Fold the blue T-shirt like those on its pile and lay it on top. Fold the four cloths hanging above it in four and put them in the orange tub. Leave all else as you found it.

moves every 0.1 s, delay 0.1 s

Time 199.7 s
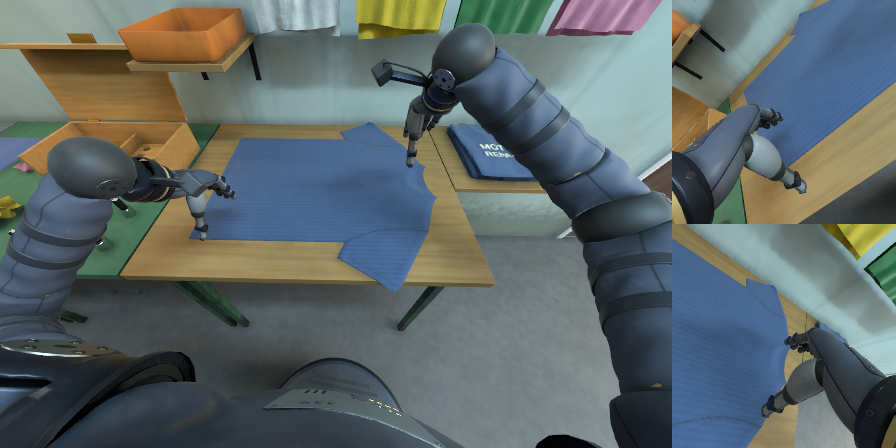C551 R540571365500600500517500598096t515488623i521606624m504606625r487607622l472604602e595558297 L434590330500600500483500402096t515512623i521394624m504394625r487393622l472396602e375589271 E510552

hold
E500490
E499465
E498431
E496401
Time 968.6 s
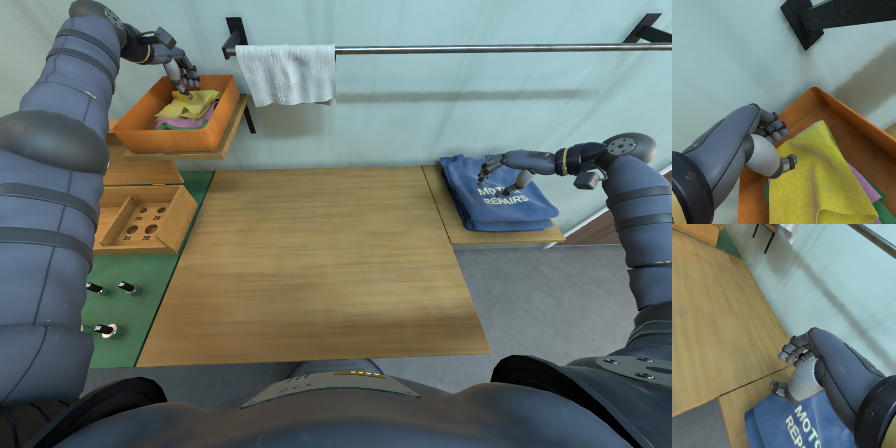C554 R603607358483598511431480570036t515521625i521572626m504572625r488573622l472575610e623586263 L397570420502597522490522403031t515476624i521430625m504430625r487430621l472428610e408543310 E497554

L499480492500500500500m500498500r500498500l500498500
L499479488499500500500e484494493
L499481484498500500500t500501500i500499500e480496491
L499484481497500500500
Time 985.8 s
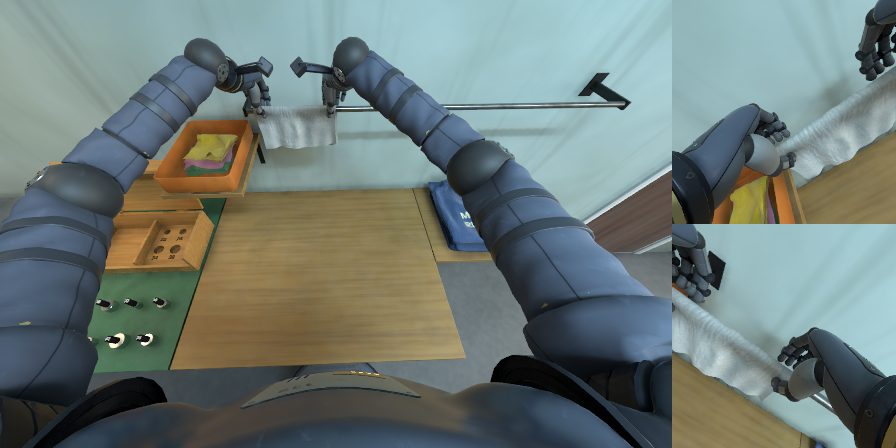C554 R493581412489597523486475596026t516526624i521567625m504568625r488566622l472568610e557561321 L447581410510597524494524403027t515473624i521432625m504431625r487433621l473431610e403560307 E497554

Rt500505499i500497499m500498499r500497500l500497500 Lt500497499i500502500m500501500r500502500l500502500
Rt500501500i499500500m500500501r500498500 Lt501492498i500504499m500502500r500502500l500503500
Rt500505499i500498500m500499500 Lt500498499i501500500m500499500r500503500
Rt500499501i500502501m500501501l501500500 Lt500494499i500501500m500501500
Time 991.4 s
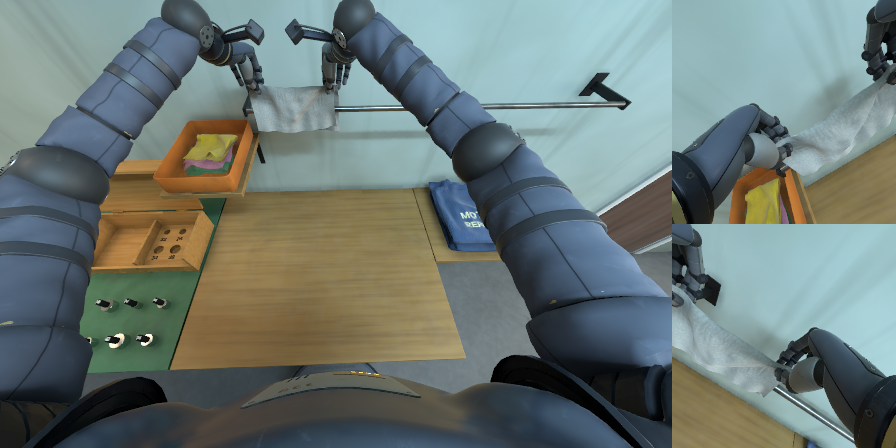C554 R494565410489597523486475596001t517542623i521557625m504559625r488553621l472555610e557554322 L447565408510597524494525403000t516457622i521442625m504442624r487446622l473444610e403553307 E497554

R502469496e500480500 L500469495e502492502
R502469496 L501469496e504484501
R503470495 L502470495e503480501
R503472492 L503471493e502481500
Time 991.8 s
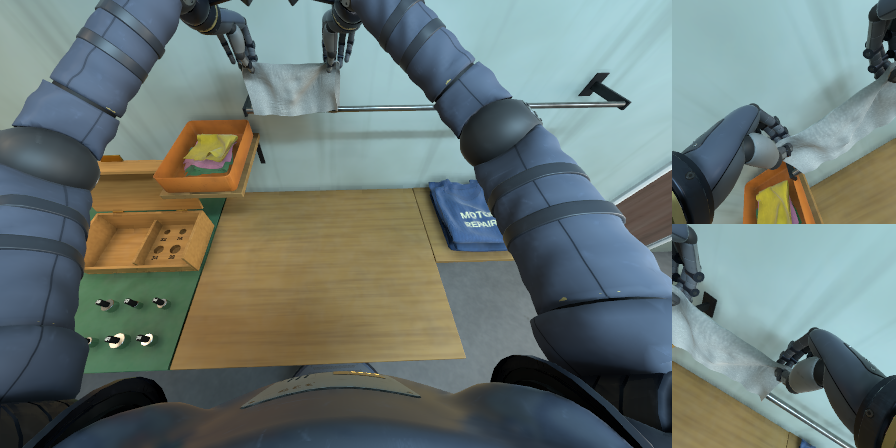C554 R495552408489597523486475596001t517542623i521557625m504559625r488553621l472555610e556546322 L447552406510597524494525403000t516457622i521442625m504442624r487446622l473444610e404547308 E497554

R507478487 L506479487
R511485481 L510485481
R516493477 L514493477
R518498476 L517498475
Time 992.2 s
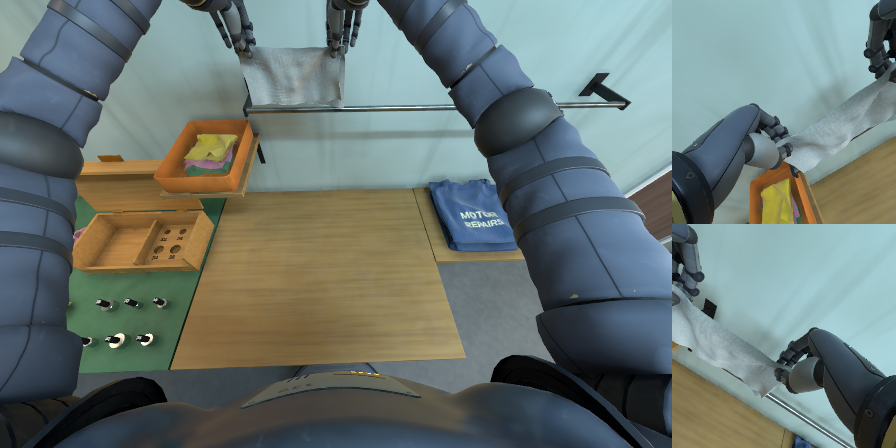C554 R498544402489597523486475596001t517542623i521557625m504559625r488553621l472555610e560542322 L450544400509597524494525403000t516457622i521442625m504442624r487446622l473444610e403542307 E497554

R519501476 L519501475
R520501477 L520500477
R522502479 L521502480
R524506482 L523505482
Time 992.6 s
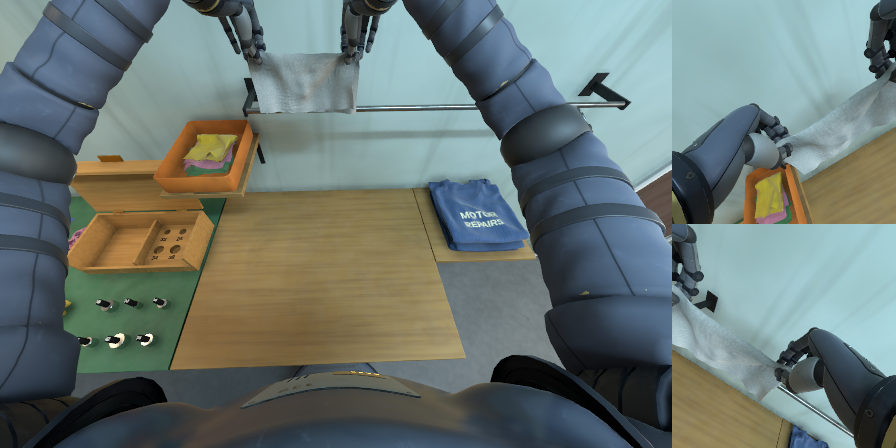C554 R506544392488596524486475596001t517542623i521557625m504559625r488553621l472555610e571546320 L458544390509597524494525403000t516457622i521442625m504442624r487446622l473444610e401543306 E497554

R524511485500500500500 L524510484500500500500
R523515487 L524515487
R522517488 L523518489
R521519490500500500500e526514488 L521520490e504506502
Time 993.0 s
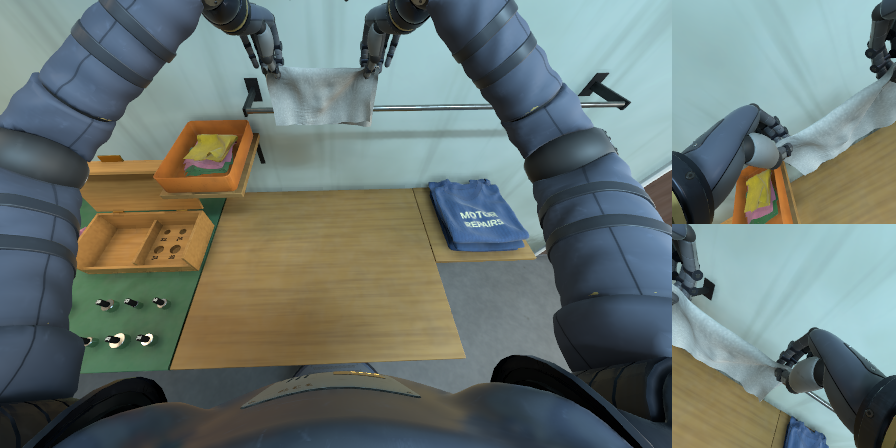C554 R516549385488596524487474596001t517542623i521557625m504559625r488553621l472555610e583552317 L468549383509596525494525403000t516457622i521442625m504442624r487446622l473444610e402545307 E497554

R520521491e526512487 L520521490501500500500
R520522491500500500500e523513487 L519521491
R520522492 L520522492
R520522493501500500500 L520523493
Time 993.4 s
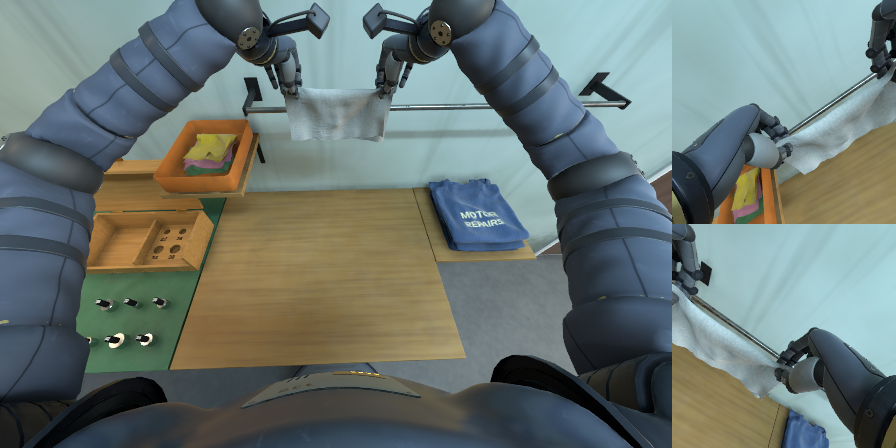C554 R526559381488596525487474596001t517542623i521557625m504559625r488553621l472555610e596559310 L478559379509596525495526404000t516457622i521442625m504442624r487446622l473444610e405549309 E497554

R520522494 L520522493501500500500
R520523494 L520522494
R520522494 L521522494
R520521494 L520522494
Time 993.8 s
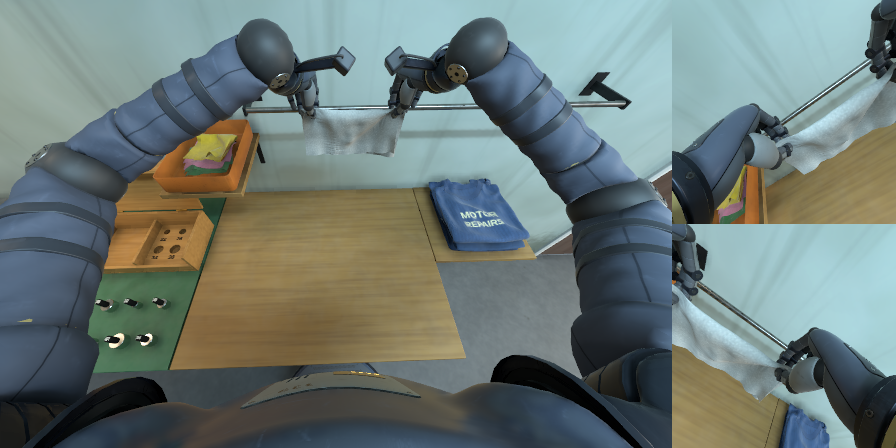C554 R534568379488596526487473595001t517542623i521557625m504559625r488553621l472555610e603564304 L486567376509596526495527404000t516457622i521442625m504442624r487446622l473444610e408553310 E497554

R521521494501500500500 L521521494501501500500
R522521495 L521521495
R522521495 L522521495
R521522495 L521521495e515507504
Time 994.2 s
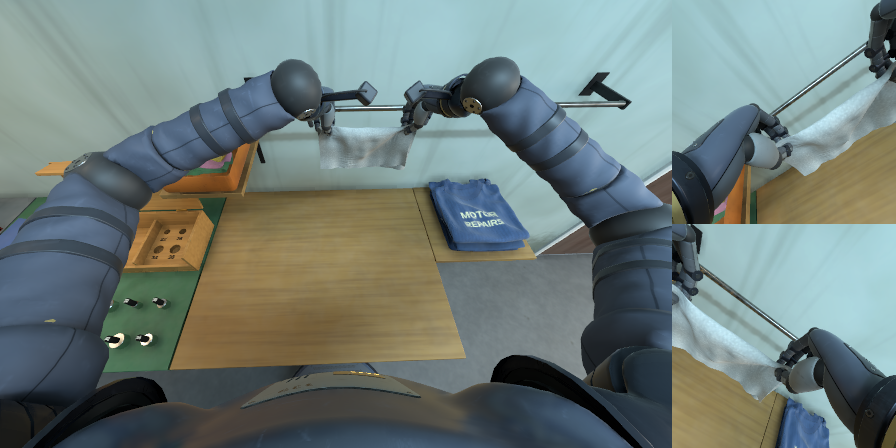C554 R544578376489596527487472595001t517542623i521557625m504559625r488553621l472555610e613569294 L496578374510596527494528404000t516457622i521442625m504442624r487446622l473444610e415560312 E497554

R521522496 L521522495
R521522496501500501500 L521522496501500499500
R521522497 L521522497
R520521497 L520521497501500500500
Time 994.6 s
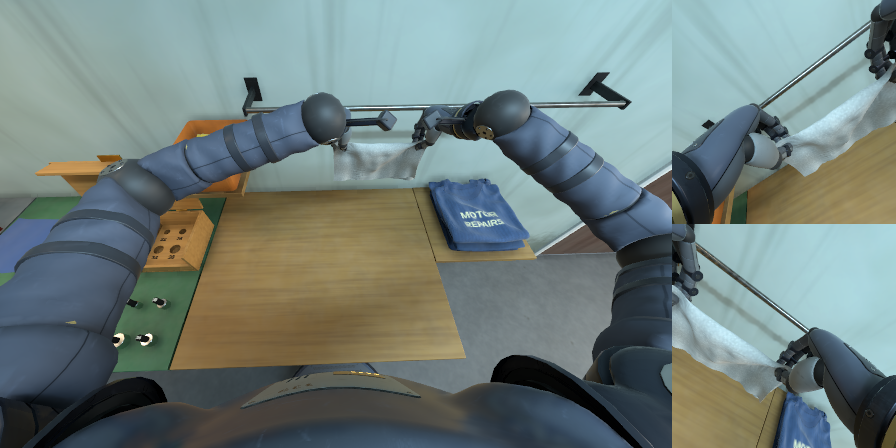C554 R552587374488595527487471595001t517542623i521557625m504559625r488553621l472555610e618571287 L504586372510596528494528404000t516457622i521442625m504442624r487446622l473444610e420563313 E497554

R518519498 L518519497
R516517498 L515517498
R512512499 L512513499
R508508500 L508509500
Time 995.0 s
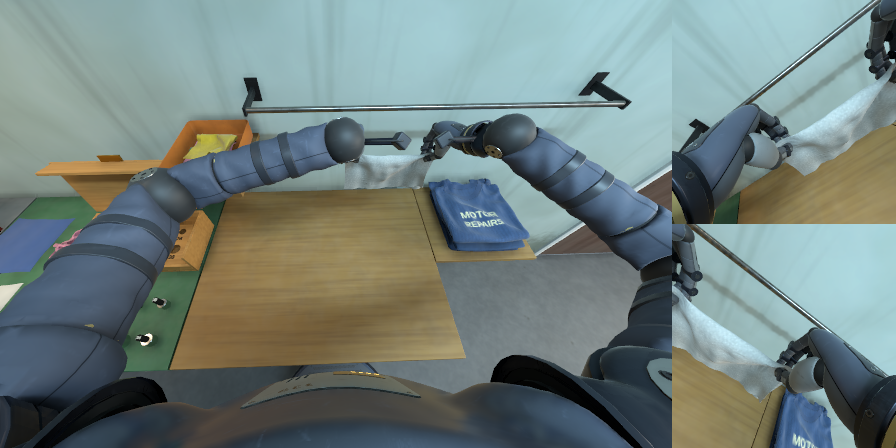C554 R560595374488595527487471595001t517542623i521557625m504559625r488553621l472555610e622572279 L512594371510595528494529404000t516457622i521442625m504442624r487446622l473444610e427568313 E497554

R503504500
hold
R499500499501500500500
hold
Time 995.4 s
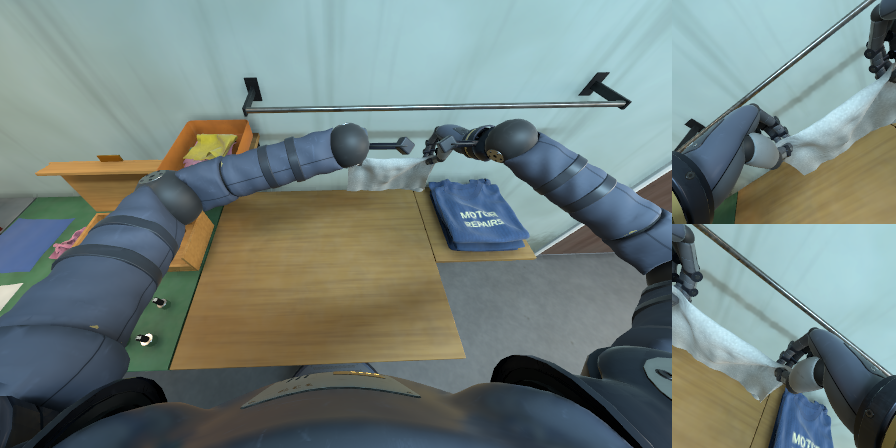C554 R561596374488595528487471595001t517542623i521557625m504559625r488553621l472555610e623572277 L513596371510595528494529404000t516457622i521442625m504442624r487446622l473444610e429569313 E497554

hold
hold
hold
hold
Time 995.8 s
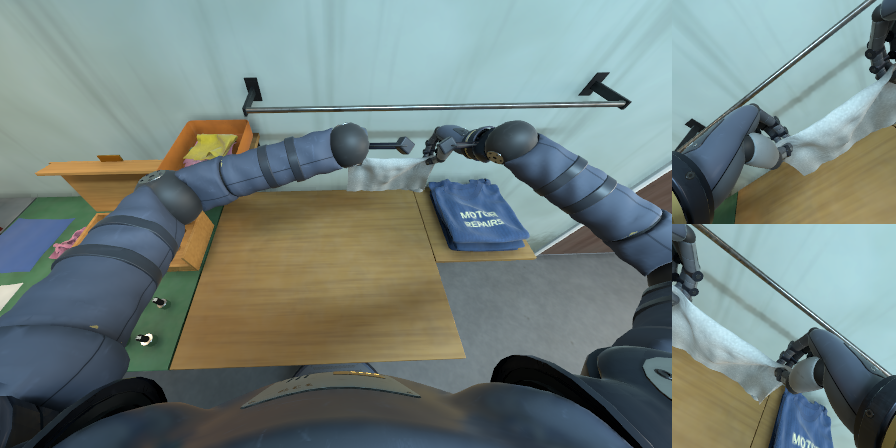C554 R561596374488595528487470595001t517542623i521557625m504559625r488553621l472555610e623572277 L513596372510595528494529405000t516457622i521442625m504442624r487446622l473444610e429569314 E497554

hold
hold
R500501500 L500501499
R500505500e501502501 L500506499e500503501
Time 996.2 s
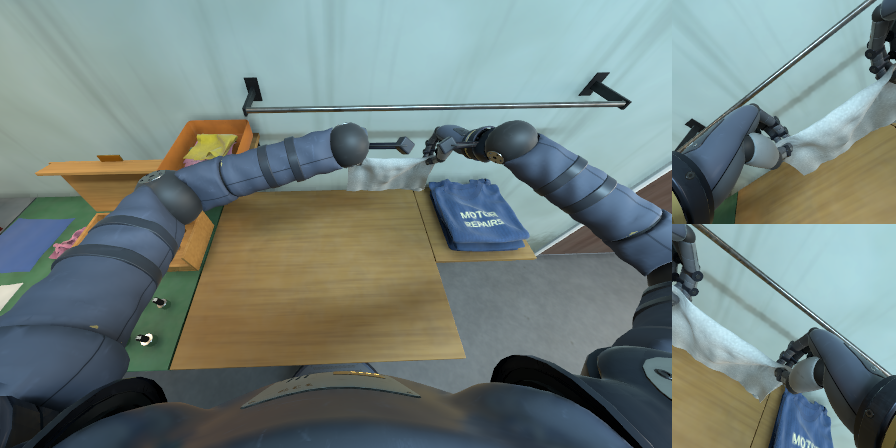C554 R561596374488595528487470595001t517542623i521557625m504559625r488553621l472555610e623572277 L513596372510595528494529405000t516457622i521442625m504442624r487446622l473444610e429569314 E497554

R500512500e501509501 L500513500e500510501
R500518500e500518500 L500519501e500518500
R500524500e499522500 L500524500e500522499
R500527500e499523499 L500527500e500524499
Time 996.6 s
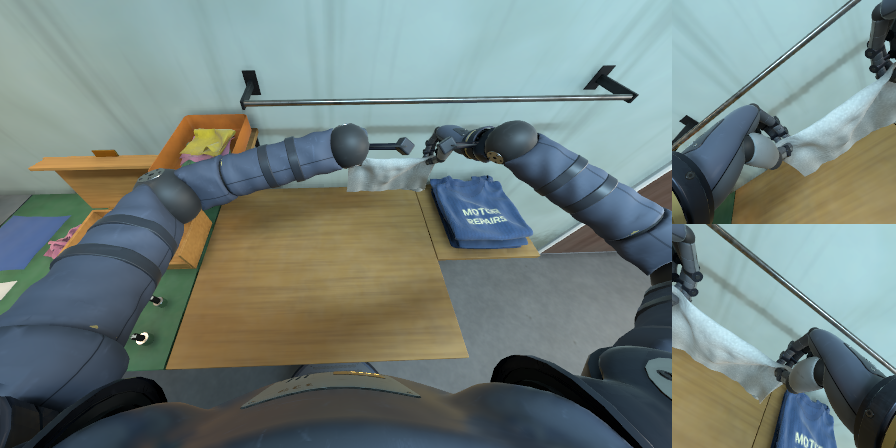C554 R561596374488595528487470595001t517542623i521557625m504559625r488553621l472555610e624570277 L513596372510595528494529405000t516457622i521442625m504442624r487446622l473444610e429567314 E497554

R500523500e500521500 L500522500e500521500
R499520500e500521501 L500520500e500521500
R500521500e500522501 L500521499e500522500
R500522499e500522500 L499522499e500522500
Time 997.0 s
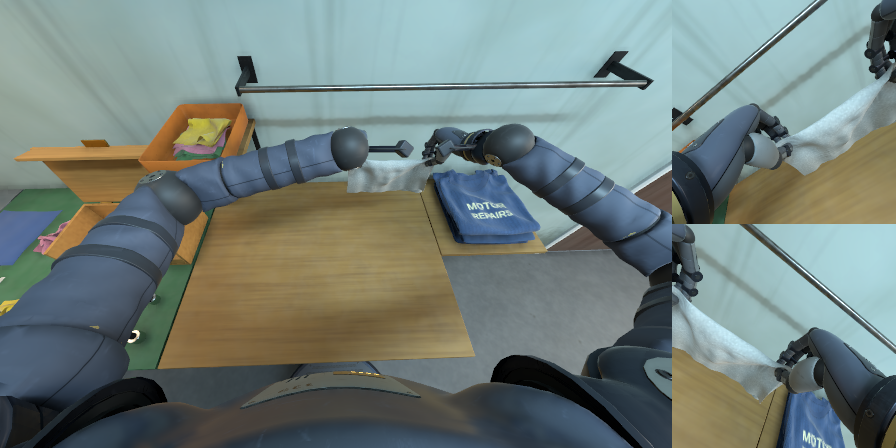C554 R561598374488595528487470595001t517542623i521557625m504559625r488553621l472555610e624571277 L513597371510595528494529404000t516457622i521442625m504442624r487446622l473444610e429569313 E497554

R500522499e500522500 L499522500e500522500
R499521500e500522501 L500521500e500522500
R499522500e499522501 L500522500e501522500
R500520500e500521500 L500519500e501520500
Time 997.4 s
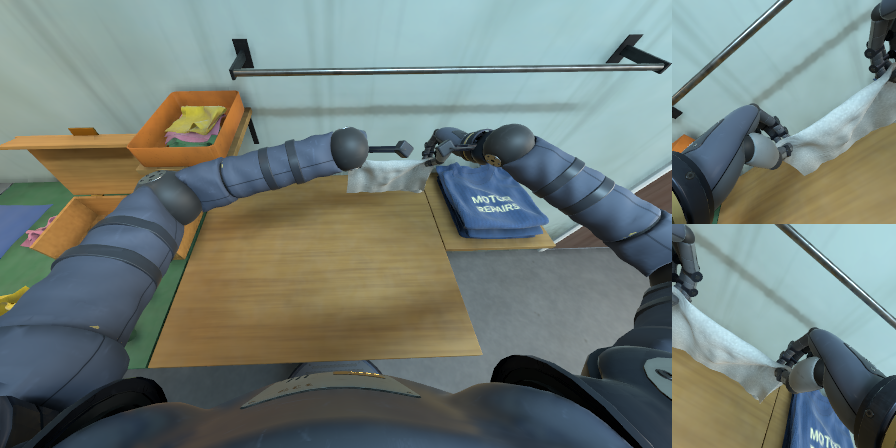C554 R561598374488595528487470595001t517542623i521557625m504559625r488553621l472555610e624571277 L513598371510595528494529405000t516457622i521442625m504442624r487446622l473444610e429569313 E497555

R500519500e500520500 L500519500e500520500
R500516500e500519501 L500517500e500519501
R500512499e500516501 L500512499e500515501
hold
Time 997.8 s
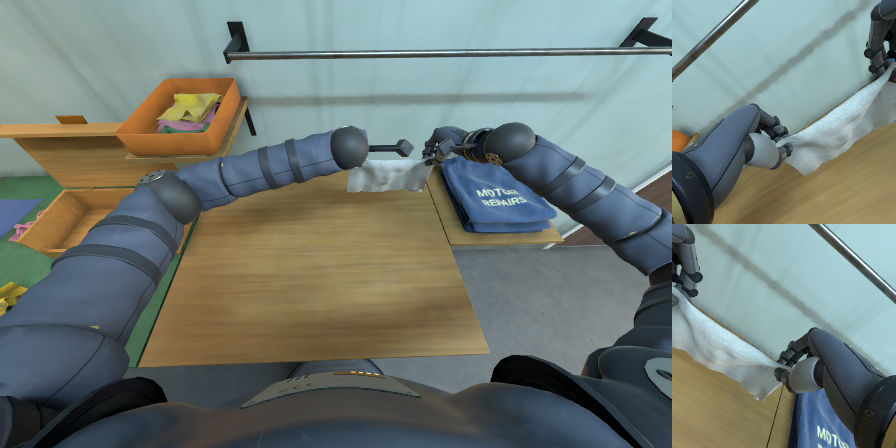C554 R561597374488595528487470595001t517542623i521557625m504559625r488553621l472555610e624570277 L513597372510595528494529404000t516457622i521442625m504442624r487446622l473444610e429568313 E497555

hold
hold
hold
hold
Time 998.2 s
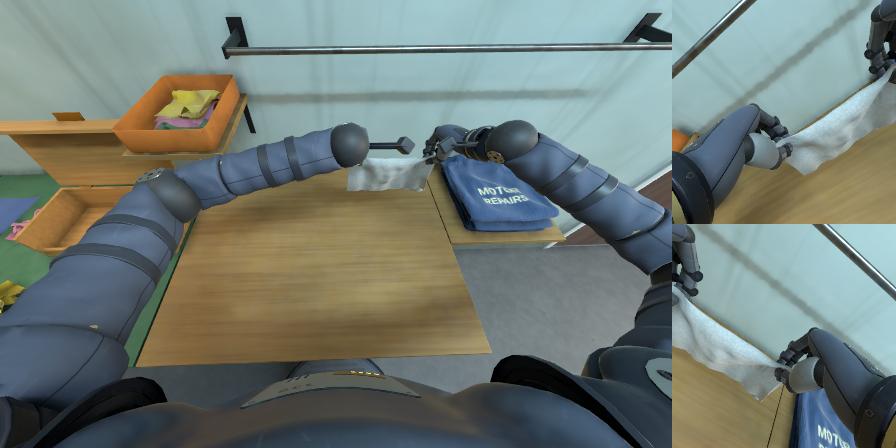C554 R561596374488595528487470595001t517542623i521557625m504559625r488553621l472555610e624571277 L513595371510595528494529405000t516457622i521442625m504442624r487446622l473444610e429568314 E497554

hold
R505503498 L505504499
R511506496 L510507496
R517510493 L517511493501499500500
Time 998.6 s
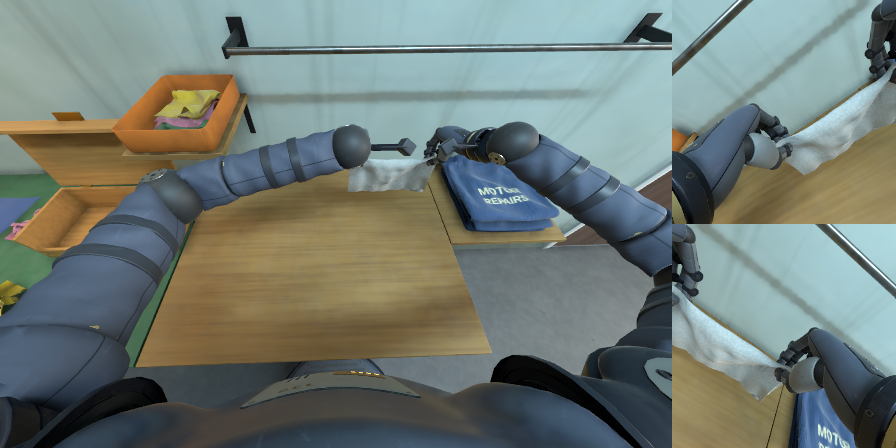C554 R563597373488595528487470595001t517542623i521557625m504559625r488553621l472555610e624571276 L515597371510595528494529404000t516457622i521442625m504442624r487446622l473444610e430568314 E497554

R522514491 L521513491
R523516490501500500500 L523516490501500500500
R522517489 L521517490502500500500
R519518488501500500500 L519518489
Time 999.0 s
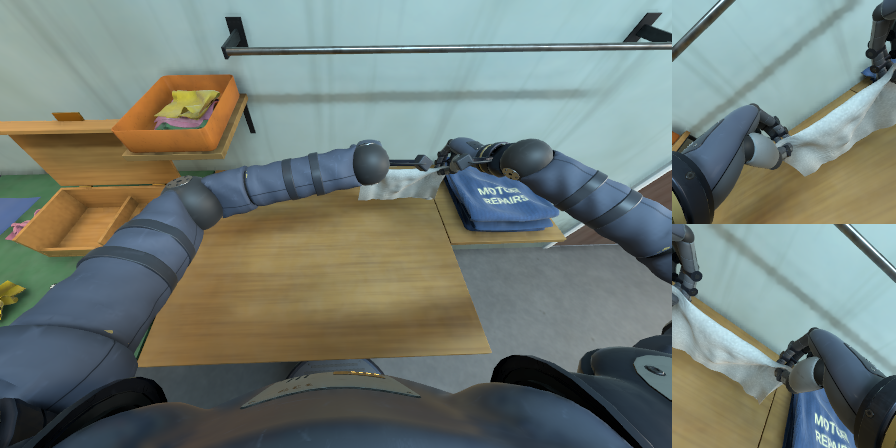C554 R572603369488595529487469594001t517542623i521557625m504559625r488553621l472555610e628568269 L523603367510595530495530405000t516457622i521442625m504442624r487446622l473444610e437572313 E497554

R518519488501500500500 L518519487501500500500e514509497
R516520487501500500500 L516521487502500500500e513509497
R514521486502500500500 L513522487502500500500e511511496
R510523485 L510523485502500500500e509512495
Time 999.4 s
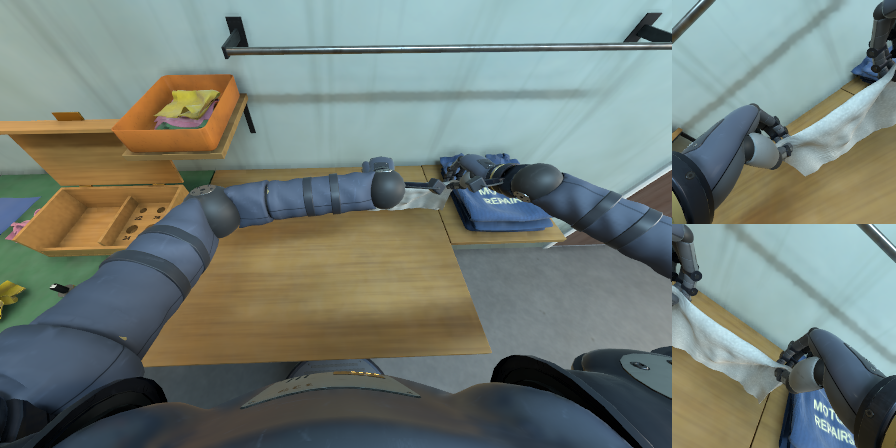C554 R579611364488594531487468594001t517542623i521557625m504559625r488553621l472555610e632564260 L531611362510594532495533406000t516457622i521442625m504442624r487446622l473444610e444576312 E497554

R507524485502500500500 L507523485502500500500
R505524485502500500500 L505525485502500499500
R503525485502500500500 L503525485502500499500
R502525485502500500500 L502525484502500500500
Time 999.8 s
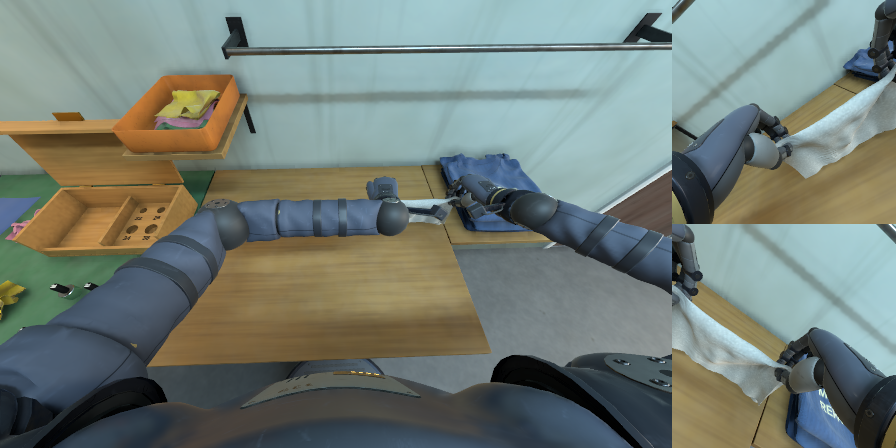C554 R582623357488593534487464593001t517542623i521557625m504559625r488553621l472555610e634563254 L534623355510593535495536407000t516457622i521442625m504442624r487446622l473444610e447584309 E497554

R502524484502500501500 L502524484503500500500e502525487
R503522482503500501500 L502523482503500500500e502530483
R503521479504500500500 L502521479503500500500e502530480
R503519477504500500500 L503518478504500500500e503527480
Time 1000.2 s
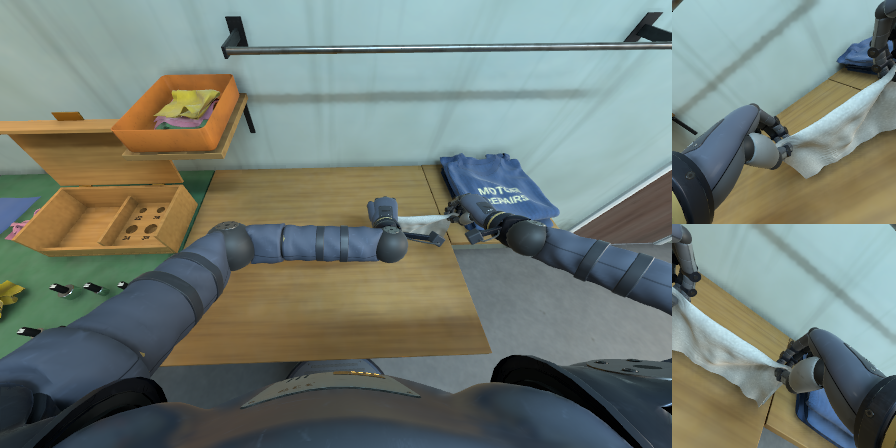C554 R583632350487592537487461591001t517542623i521557625m504559625r488553621l472555610e634564250 L535632348510592539495539408000t516457622i521442625m504442624r487446622l473444610e447592304 E497555

R503517476504500500500 L503517476504500500500e503527479
R503516476503500501500 L503516475504500500500e503526478
R503515475503500501500 L503515474504500500500e503526476
R504515474504500500500 L504515474503500499500e503524476
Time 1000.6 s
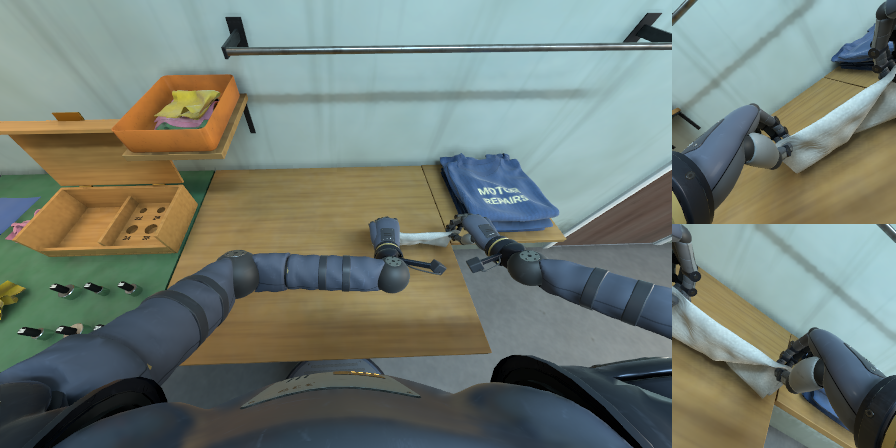C554 R585639340486590542487456589001t517542623i521557625m504559625r488553621l472555610e635564245 L536639338510589544495545411000t516457622i521442625m504442624r487446622l473444610e448604295 E497554

R503515474504500500500 L504515475503500499500e503523474
R503515475503500501500 L503516476503500500500e503521474
R503516476503500501500 L503517476503500500500e503520472
R504517476503500500500e500502496 L503517476503500500500e503518472
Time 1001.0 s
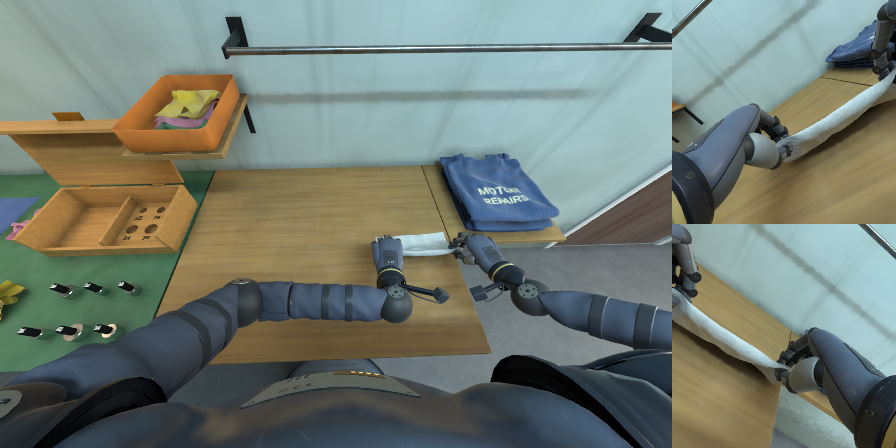C554 R586647328485587547488451586001t517542623i521557625m504559625r488553621l472555610e635562241 L538647326511587549495549413000t516457622i521442625m504442624r487446622l473444610e450616281 E497555

R503517476502500500500 L503517476503500500500e503517471
R503516476502500500500i500493498 L503516475502500500500e503516471
R503515475 L503515475501500500500e504515470
R503512477 L503512477501500500500e503511474
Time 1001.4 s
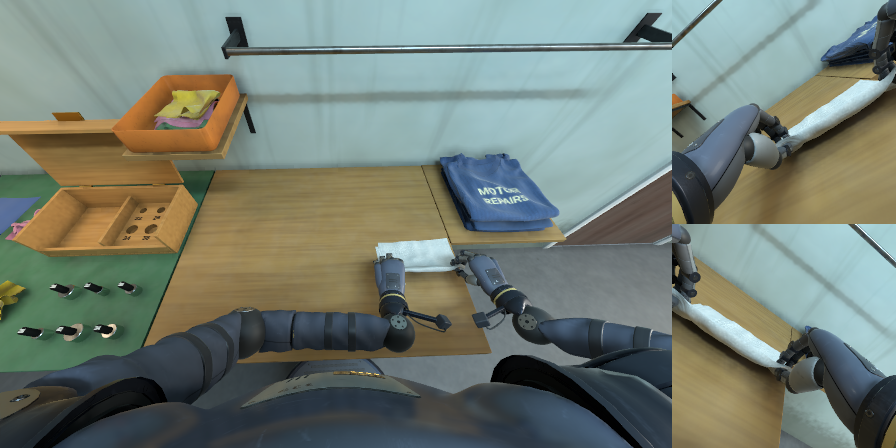C554 R588653319485586550488449585001t517542623i521557625m504559625r488553621l472555610e635563240 L539653317511585551495552415000t516457622i521442625m504442624r487446622l473444610e451622272 E497554

R503510480500500500500t500508497m500497499 L503509480e503509478
R503507485 L502506485e502507482
R502504489 L501504489e502505486
L501502494e501502492
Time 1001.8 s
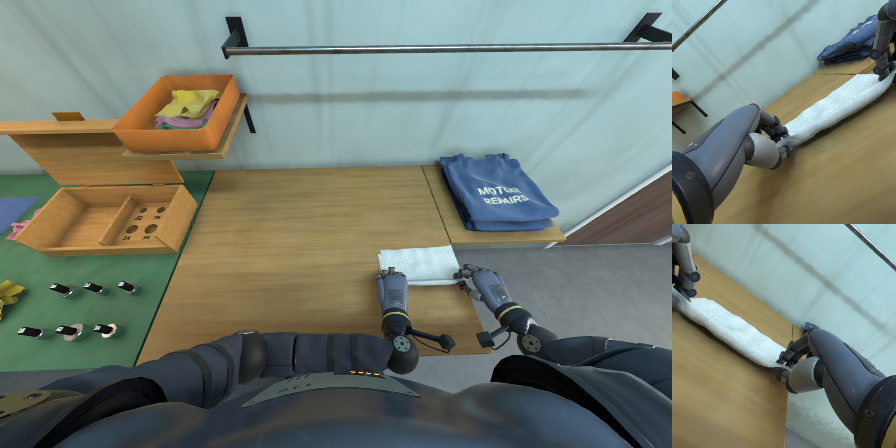C554 R589656311485585550488448585001t517541623i521557625m504558624r488553621l472555610e635563238 L540656309511585552495553415000t516457622i521442625m504442624r487446622l473444610e453626260 E497554

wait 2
R500500500
hold
L500499501t500498499i500503499m500501500r500499500l500499500
Lt499506501i500498500m500497500r500494500l500494500
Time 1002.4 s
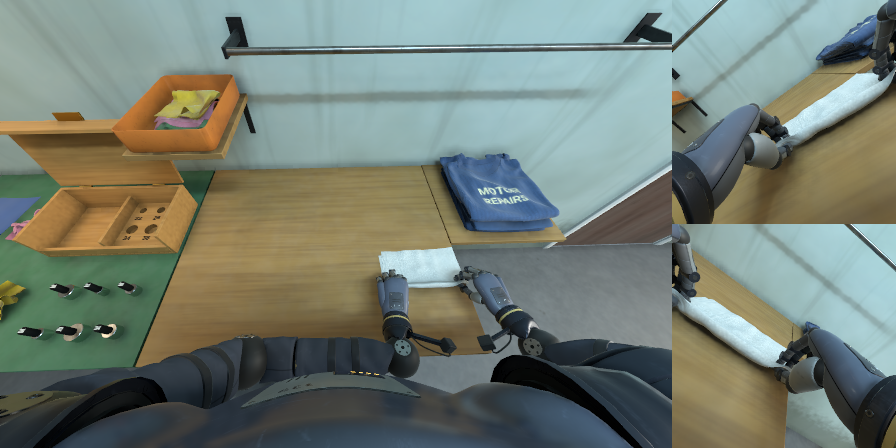C554 R589657310485585550488448585001t517541623i521557625m504558624r488553621l472555610e635563238 L541657308511585552495552415000t516457622i521442625m504442624r487446622l473444610e453626260 E497554

L500499502t499512502i500495501m500495501r500491500
L500499502t499512502r500492500l500493500
L500499502t500511502i500493501m500494501r500492500l500492500
L500498502t500505501i500496500m500497500r500496500l500494500
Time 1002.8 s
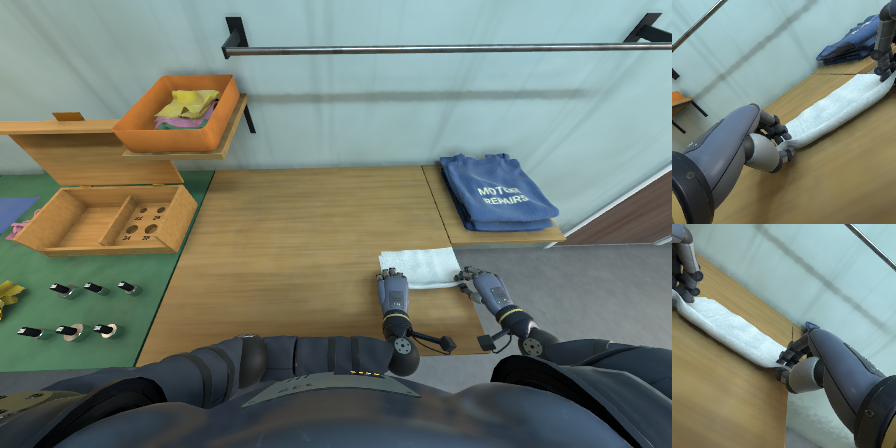C554 R589657310485585550488448585001t517541623i521557625m504558624r488553621l472555610e635563238 L541656309511585552495552415015t515468624i521438626m504437625r487437621l472437610e453626260 E497554

Lt500508501i500494500m500494500r500494500l500493500
L500499501t500508500
hold
Lt500506500
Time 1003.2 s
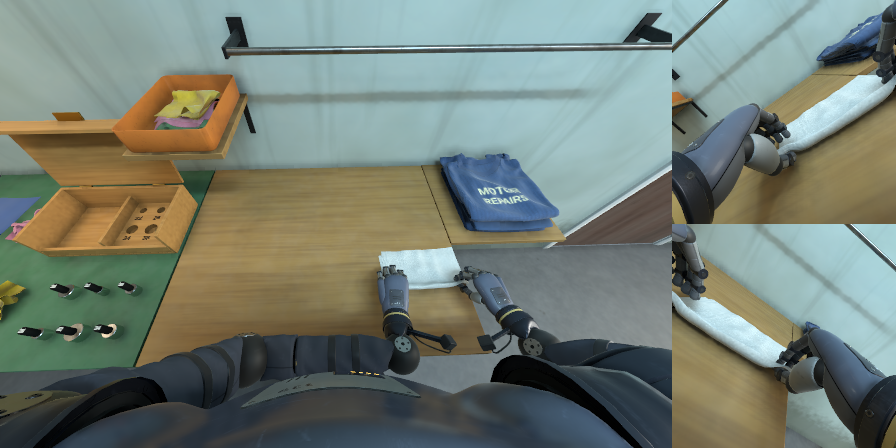C554 R589657310485585550488448585001t517541623i521557625m504558624r488553621l472555610e635563238 L541656310511585552495553415026t515473624i521432626m504432625r487431621l472429610e453626260 E497554

L499501500t500505500
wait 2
Lt499505501
L499501500t499506501i500499500m500499500r500499500l500499500
L493500498
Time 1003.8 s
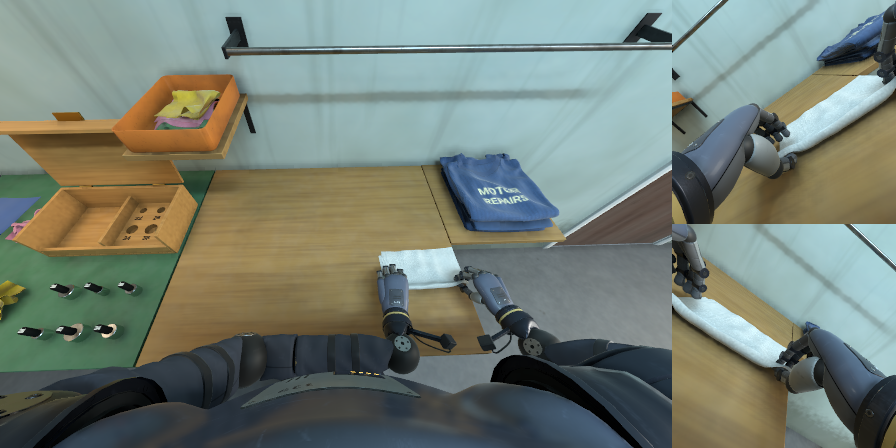C554 R589657310485585550488448585001t517541623i521557625m504558624r488553621l472555610e635563238 L541656310511585552495552415029t516475624i521431626m504430625r487430622l472428610e453626260 E497554

R502500499 L486500495t499507501i500498500m500498500r500498500l500498500
R504500497501500500500 L477499492t498507501r500499500
R505500496502500500500 L470498492r500499500
R505500496502500501500 L467495495499501500500e465500501
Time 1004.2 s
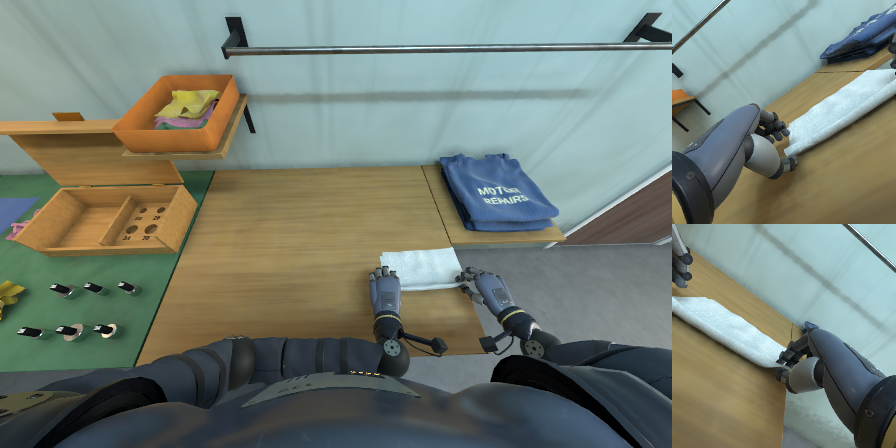C554 R590657309485585551488448584001t517541623i521557625m504558624r488553621l472555610e635563238 L534655307511585552495552415035t516479624i521429626m504429625r487429622l472427610e447627259 E497554

R506501496502500500500 L466492498498503501500e462497505
R505501497502500500500 L468489502497507502500t500499500e458494509
R504501498 L469488504495511502500t500496500e456490512
R503500498501500500500 L471486506494513502500e456485515
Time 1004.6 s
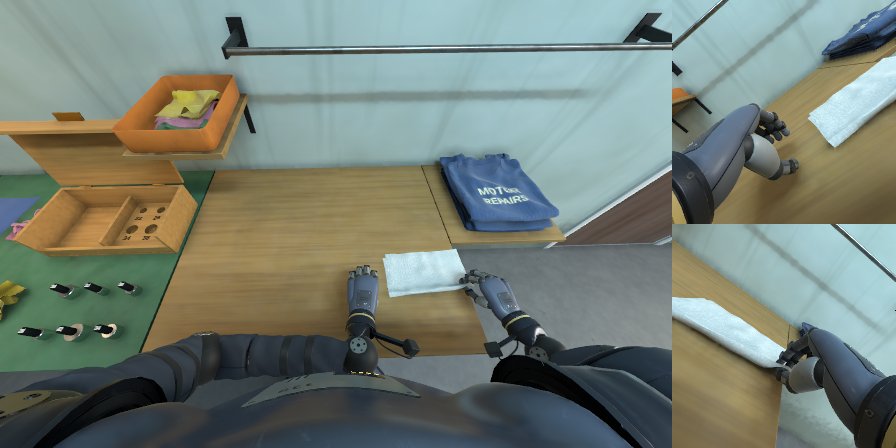C554 R592657308485583553488445583001t517542623i521557625m504558624r488553621l472555610e635563238 L520651307513587547488549414038t514482625i521429626m504429625r487428622l472427610e431626261 E497554

R503500498501500500500 L473486506493513503500t501497500e458482516
R503501498 L474485506494514503500e459478517
R503501499501500500500 L475485507494514503500t500498500m500501500
R502500499 L474484508494514503500
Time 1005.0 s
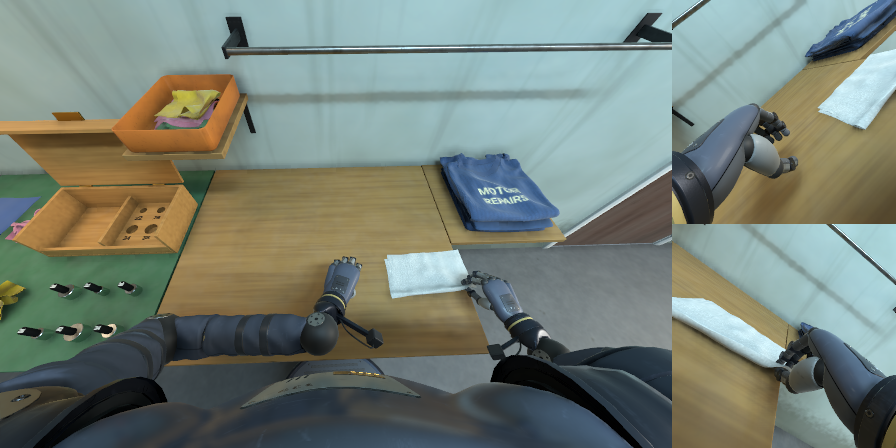C554 R594657307485583554488444582001t517542623i521557625m504558624r488553621l472555610e635563238 L507644309518592534466538414034t515478625i521429626m504429625r487428622l472427610e408616270 E497554

R502500498 L474483507495514504500i500501500r500501500
R502500498 L474483508495514504500
R502500498501500500500 L475484508495514504500l500501500
R502500499 L476483508495514504500e470458514
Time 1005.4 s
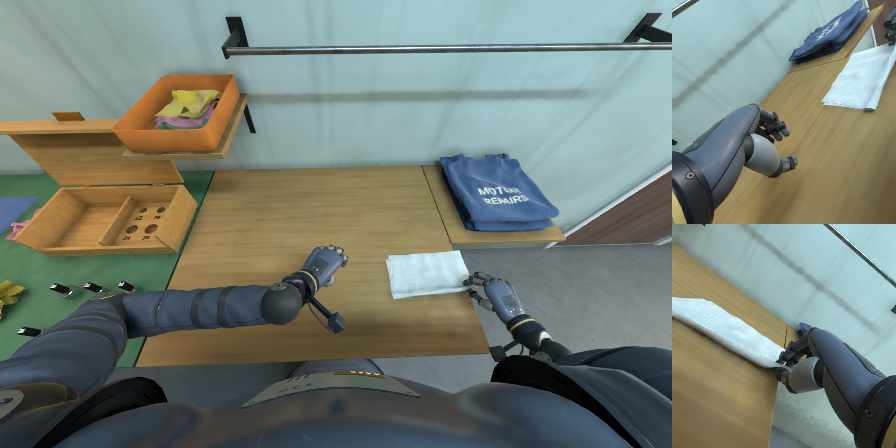C554 R595657307485582555488443582001t517542623i521557625m504558624r488553621l472555610e635562238 L497638312519595524449531420032t515477625i521430626m504429625r487429622l472427610e396605274 E497554

R502501499 L477483509495514505500e472456514
R502500499 L479483509496514505500e476457511
R502500499 L480483509496514505500t500499500m500501500r500501500
R502500499 L481483509496514505500
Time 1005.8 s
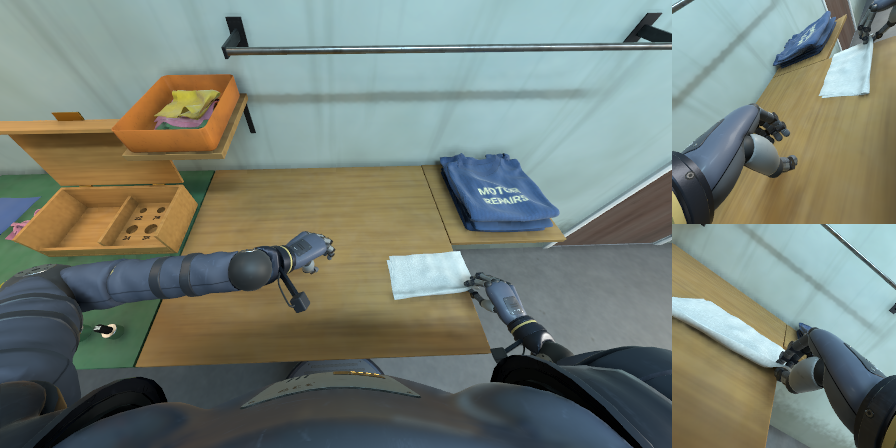C554 R595657306484582555488443581001t517542623i521557625m504558624r488553621l472555610e635563238 L488631315516598515431522431032t515477625i521430626m504430625r487429622l472427610e384587279 E497554

R501500499501500500500 L482483509496513505500i500501500
R501500499 L485484509497512505500
L487487508497511504500
L490490506498508503500
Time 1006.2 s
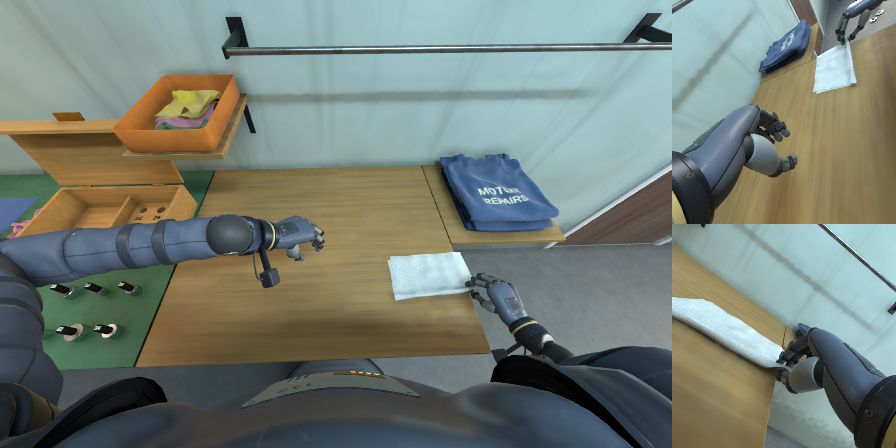C554 R596657306484581556488442581001t517542623i521557625m504558624r488553621l472555610e635563237 L480624319511599508418513445031t515476625i521431626m504430625r487430622l472427610e378571282 E497554

L494493504498506502500
L497496501
hold
L500500500
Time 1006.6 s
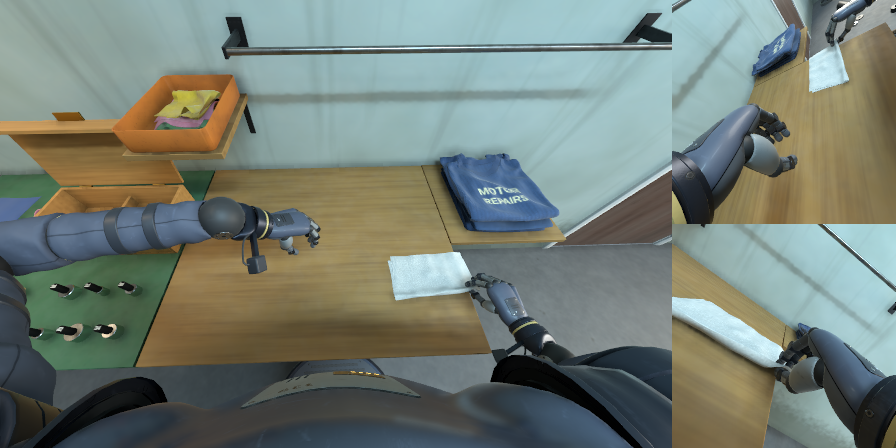C554 R596658306484581556488442581001t517542623i521557625m504558624r488553621l472555610e635563237 L478621320509599505413510451031t515476625i521431626m504430625r487430622l472427610e376564283 E497554

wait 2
Rt499504499i500496499m501499500r500501500l500502500
R500499501t499496500i500501499m501502500r500506500l500506500
R500498502t498490502i500506500m500505501r500509500l500507500
R499498502i500505500m500503500l500507500
R499499502t499489501i500509500m500507500r500509500l500508500
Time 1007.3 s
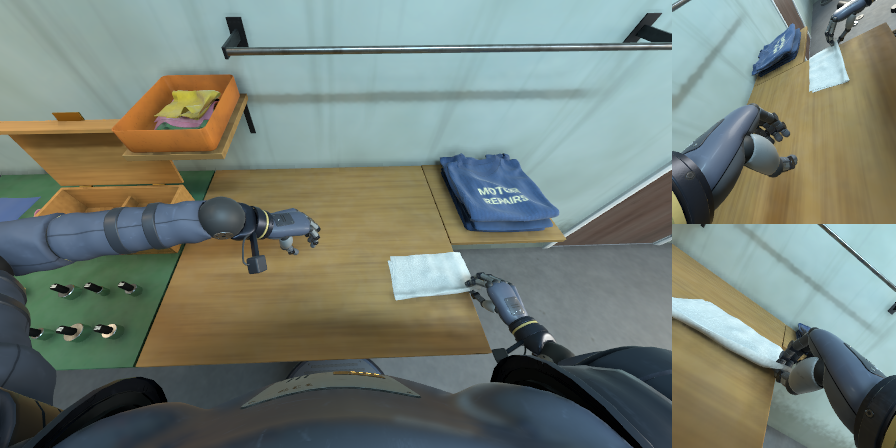C554 R596657307484581556488442581009t516537624i521560625m504561625r488560621l472561609e635562238 L478621321509599505414510451031t515476625i521431626m504430625r487430622l472427610e376564283 E497554

R500500501i500504500m500503500r500504500l500505500
R500500501t500485500i500507500m500507500r500507500l500508500
R500500501t500485501
Rt500485501
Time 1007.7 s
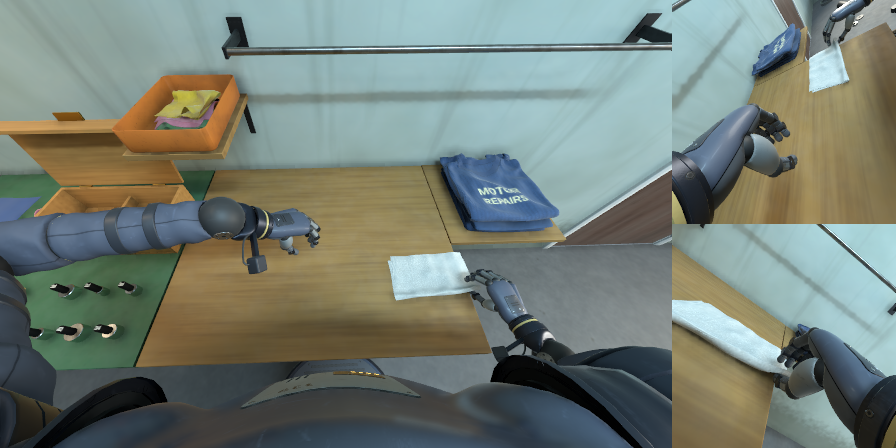C554 R596656308484581556488442580022t515530623i521567625m504567625r488567621l472569610e635562238 L478621321509599505414510451031t515476625i521431626m504430625r487430622l472427610e377564283 E497554

Rt499486501
hold
Rt499487502
hold
Rt499487502
R501503498t499487502i500501500m500501500r500501500l501501500
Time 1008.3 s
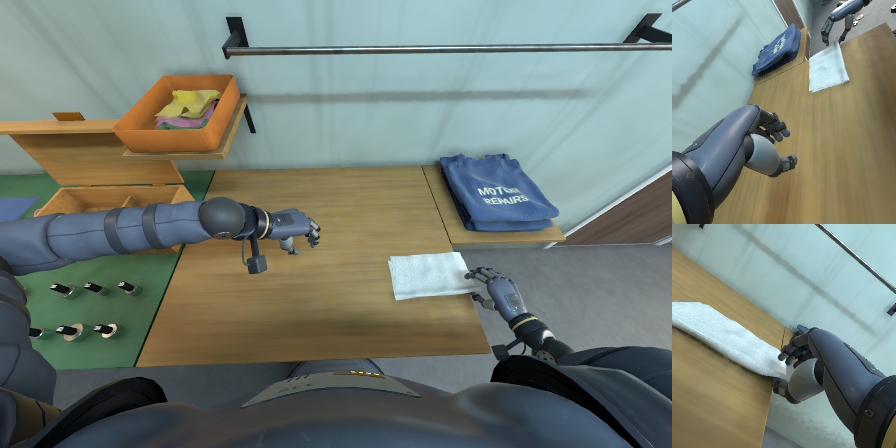C554 R596656308484581557488442580029t515526623i521569625m504569625r488570621l472572610e636562239 L478621321509599505414510451031t515476625i521431626m504430625r487430622l472427610e377564283 E497554

R505503496
R510503494499500500500t499484502i500503500m500503500r500503500l500503500
R517503492498500500500t498484502
R522502491496500499500t496482501i500504500m500504500r500504500l500504500
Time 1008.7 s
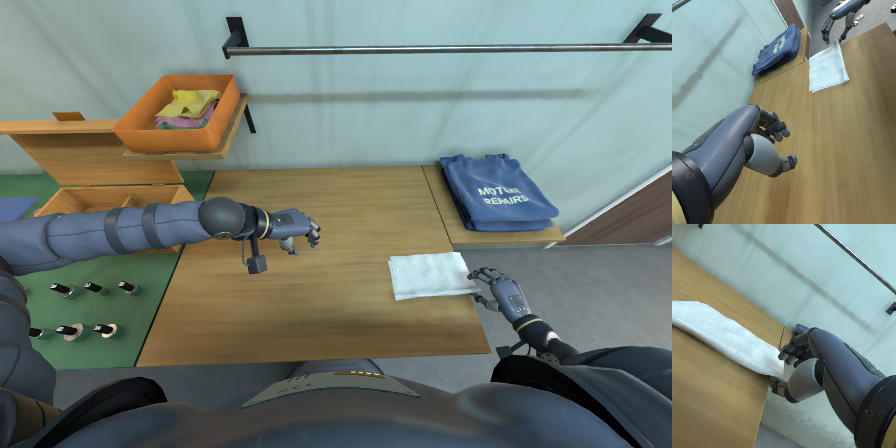C554 R599656307484582556488442581037t517519625i521571625m504571625r488572622l472574610e636560239 L478621321509599505414510451031t515476625i521431626m504430625r487430622l472427610e377564283 E497554

R521497494493500497500t499501500
R519494496488500495500t500507499i500503500m500503500r500503500l500503500
R513494500485499494500t501508499
R509495503485498495500i500502500m500502500r500502500l500502500
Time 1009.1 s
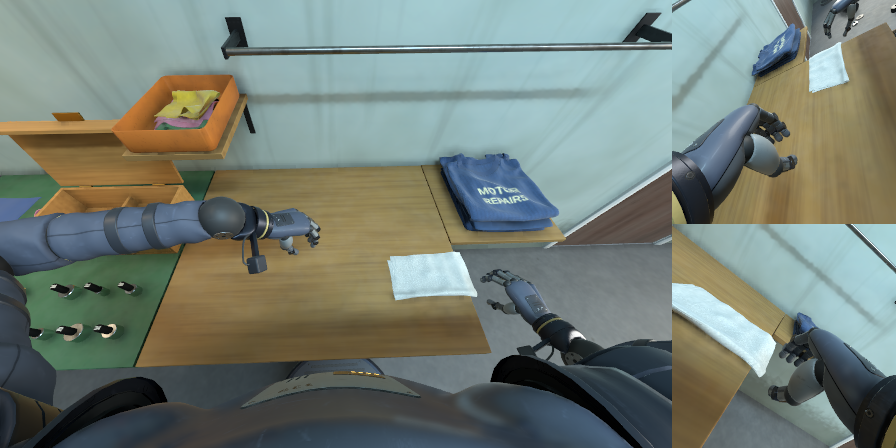C554 R607655304488589544485454588045t515515625i521575625m504575625r487575622l472577610e636550247 L478621321509599505414510451031t515476625i521431626m504430625r487430622l472427610e376564283 E497554

R507495504485498495500t500501500
R506495505484498495500t500499500i500502500m500502500r500502500l500502500
R504496505484498495500i500501500
R503497506484497495500t500498500i500502500m500502500r500502500l500502500
